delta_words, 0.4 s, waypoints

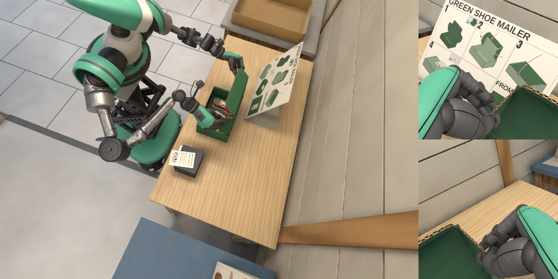R 122 826 479, 73 62 27, 36 -2 -93, 0, tips 17 40 124, 20 55 127, 4 52 125, -12 50 121, -28 49 109. L 217 826 737, 38 62 -68, -88 2 -47, 0, tips 17 -38 124, 22 -54 126, 4 -50 125, -13 -48 120, -28 -49 109. Base. Camera 1840, 7 91 42, 100 -8 0

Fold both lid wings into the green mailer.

R left 7 down 8 away 22 tipnear 1 cw 10 tipright 3t499517493i499486495m500499499r500499499l500501500 L left 19 down 7 near 13 tipnear 1 ccw 10 tipright 2t500486494i499511496m500503498r500500500l500499500 B500500500
